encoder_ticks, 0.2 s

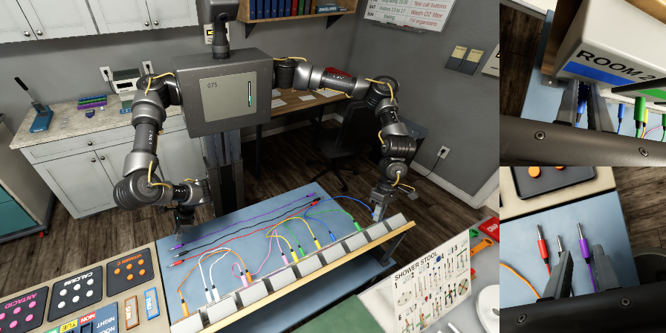R joints 71 19 -137 116 -77 -34 106, 299 -322 87, 1 -43 -90, -100 -4 0, 27. L joints 84 53 -111 81 -45 1 -50, 594 431 203, 27 -16 -95, 17 -96 22, 13. Torso joints 929. Base. Camera 952 -230 944, -72 27 -64, 36 93 -1
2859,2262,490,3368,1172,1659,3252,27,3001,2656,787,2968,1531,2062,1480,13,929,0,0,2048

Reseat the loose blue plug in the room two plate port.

2860,2262,490,3367,1172,1660,3252,27,3000,2654,787,2964,1532,2064,1478,0,929,0,0,2048
